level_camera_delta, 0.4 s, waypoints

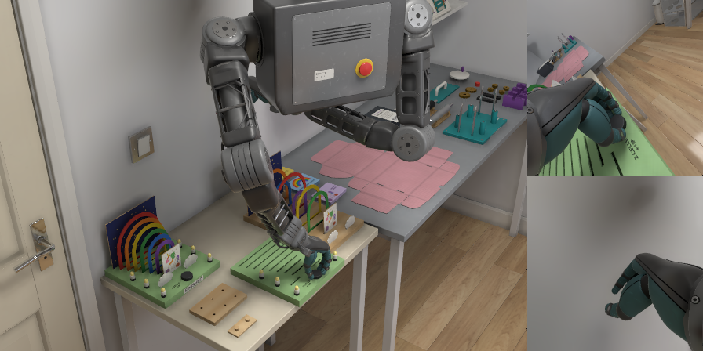R -119 842 1910, -74 61 27, -44 -75 49, 11, tips 15 29 124, 15 65 126, 6 44 74, -10 40 66. L 117 1206 1532, 0 100 1, -76 1 -65, 25, tips 16 -27 124, 24 -66 125, 6 -68 125, -10 -42 57. Base. Camera 1244, -1 50 87, 100 3 0

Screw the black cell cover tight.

R500500500500500500501t500500500i500500500m500500500r500500499 L499500499499601500485t501473491i498512496m500511496r500500500 B500500500
